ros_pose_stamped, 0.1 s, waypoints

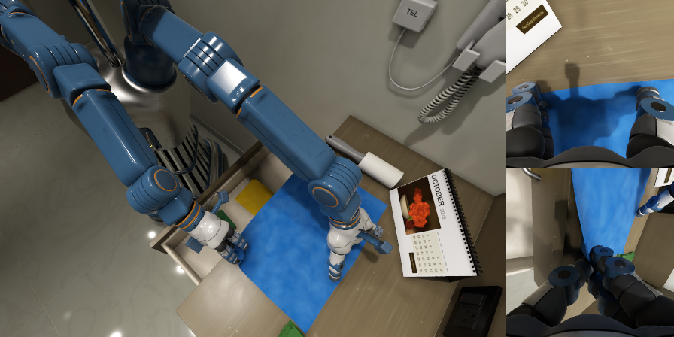R 590 374 880, 40 61 -68, 37 57 73, 0, tips 0 -5 116, 16 9 120, -20 4 118. L 607 645 868, 39 36 -85, 66 -75 -1, 115, tips 0 72 115, 15 -71 117, -15 -71 118. Camera 682 422 1420, -48 1 -88, 6 100 -2
right_pose: {position: {x: 0.5900, y: 0.3737, z: 0.8797}, orientation: {x: 0.261, y: 0.879, z: 0.383, w: 0.114}}
right_gripper: {position: 0.0000}
right_thumb: {thumb_x: 0.0000, thumb_y: -0.0050, thumb_z: 0.1164}
right_index: {index_x: 0.0164, index_y: 0.0094, index_z: 0.1202}
right_middle: {middle_x: -0.0200, middle_y: 0.0044, middle_z: 0.1178}
left_pose: {position: {x: 0.6068, y: 0.6452, z: 0.8680}, orientation: {x: -0.900, y: -0.337, z: -0.257, w: 0.102}}
left_gripper: {position: 0.1146}
left_thumb: {thumb_x: 0.0000, thumb_y: 0.0716, thumb_z: 0.1154}
left_index: {index_x: 0.0151, index_y: -0.0709, index_z: 0.1173}
left_middle: {middle_x: -0.0146, middle_y: -0.0710, middle_z: 0.1176}

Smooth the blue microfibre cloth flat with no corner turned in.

right_pose: {position: {x: 0.5896, y: 0.3741, z: 0.8798}, orientation: {x: 0.261, y: 0.879, z: 0.383, w: 0.113}}
right_thumb: {thumb_x: 0.0000, thumb_y: 0.0056, thumb_z: 0.1089}
right_index: {index_x: 0.0152, index_y: -0.0023, index_z: 0.1141}
right_middle: {middle_x: -0.0150, middle_y: -0.0019, middle_z: 0.1144}
left_pose: {position: {x: 0.6009, y: 0.6517, z: 0.8680}, orientation: {x: -0.901, y: -0.338, z: -0.253, w: 0.099}}
left_gripper: {position: 0.1143}
left_thumb: {thumb_x: 0.0000, thumb_y: 0.0726, thumb_z: 0.1153}
left_index: {index_x: 0.0151, index_y: -0.0698, index_z: 0.1173}
left_middle: {middle_x: -0.0153, middle_y: -0.0705, middle_z: 0.1172}
